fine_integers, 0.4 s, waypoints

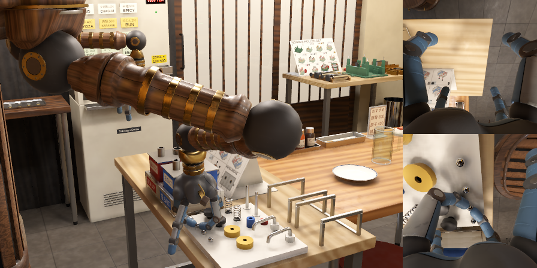R 448 -100 0, 7 5 -100, -57 82 0, 10, tips 0 -15 162, 134 0 167, 0 15 162, -135 0 166. L 498 570 194, 1 -1 -100, -70 71 -1, 176, tips 0 98 179, 97 0 179, 0 -98 179, -98 0 179. Base. Camera -26 -1191 639, 39 87 -29, 91 -42 -2
44786,-9957,-48,-9234,29227,376,1016,0,-1493,16179,13429,5,16656,-15,1483,16179,-13513,21,16611,49799,57016,19418,11868,-29087,247,17588,0,9796,17902,9748,-22,17884,4,-9752,17904,-9790,-1,17868,0,0,0

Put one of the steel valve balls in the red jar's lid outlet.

44791,-9930,601,-9235,29228,380,757,0,-1450,16159,13162,5,16806,-7,1257,16070,-13179,21,16867,49793,57019,19419,11867,-29085,253,17613,0,9830,17920,9754,-14,17876,76,-9839,17935,-9808,68,17855,2,-4,-3
